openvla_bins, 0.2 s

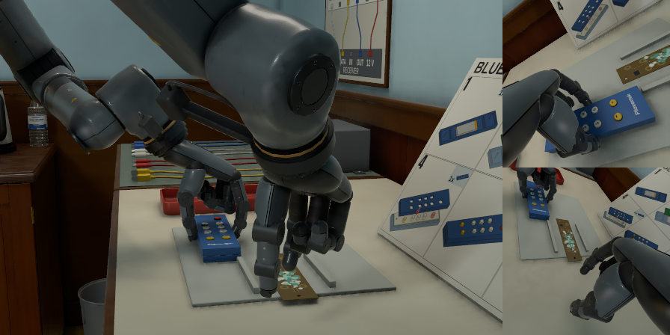R 32 94 567, -12 96 26, 50 -17 85, 27, tips 17 16 124, 26 76 125, 6 43 75, -13 40 66. L -51 88 871, 5 100 8, -93 7 -35, 27, tips 13 -15 123, 26 -73 124, 6 -45 64, -14 -43 56. Camera 275, 0 -98 -19

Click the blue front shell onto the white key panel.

128 128 128 128 128 128 72 128 128 128 128 128 128 128 128 128 128 128 128 128 122 127 128 128 128 34 128 128 128 128 128 128 128 128 128 128 128 128
